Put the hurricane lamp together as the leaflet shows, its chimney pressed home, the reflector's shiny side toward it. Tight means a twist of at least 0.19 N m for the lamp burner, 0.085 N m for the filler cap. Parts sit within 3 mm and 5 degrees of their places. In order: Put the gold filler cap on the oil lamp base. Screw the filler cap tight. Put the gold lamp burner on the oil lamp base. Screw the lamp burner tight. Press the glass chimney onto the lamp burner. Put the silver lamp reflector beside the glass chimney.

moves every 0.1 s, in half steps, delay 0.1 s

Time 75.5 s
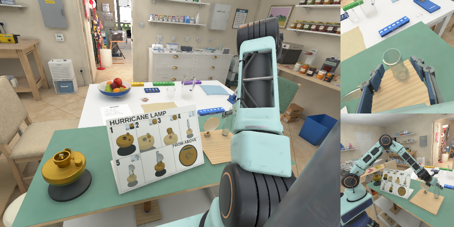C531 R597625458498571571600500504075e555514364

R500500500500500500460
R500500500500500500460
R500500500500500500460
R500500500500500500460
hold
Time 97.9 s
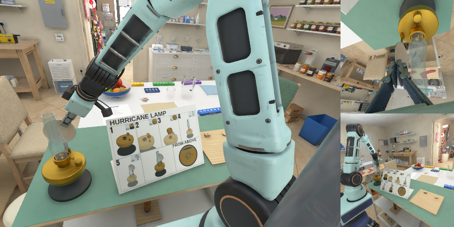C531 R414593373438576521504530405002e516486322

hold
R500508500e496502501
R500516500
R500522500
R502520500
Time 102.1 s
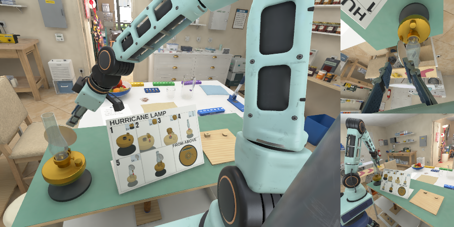C531 R426583369438575521503530405048e537482321

R538466485498500502540
R536468483500500502540
R536476483500500500540
R528484485500500500540
R516492493500498500527
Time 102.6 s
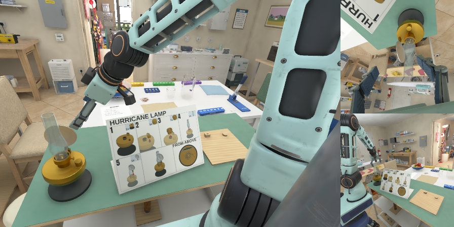C531 R436576365438575521503530405119e545479310

R504498499
hold
hold
hold
hold
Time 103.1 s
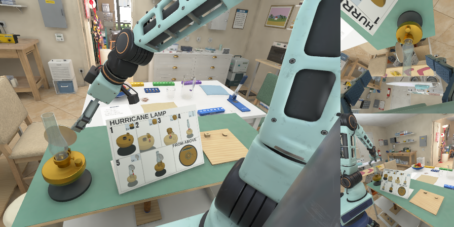C531 R437575364438575521504530405138e546479310

hold
hold
hold
hold
hold
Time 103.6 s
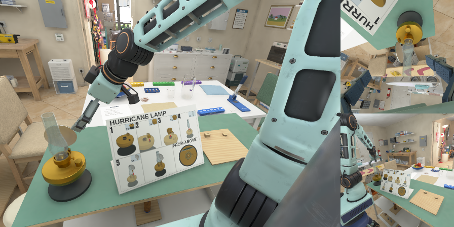C531 R437575364438575521504529405138e546479310

hold
hold
hold
hold
hold
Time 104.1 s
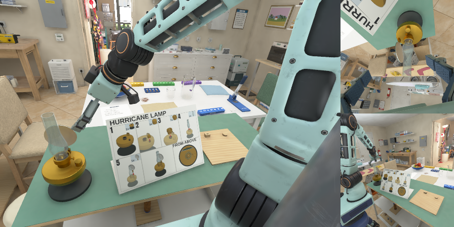C531 R437575364438575521504529405138e546479310

done
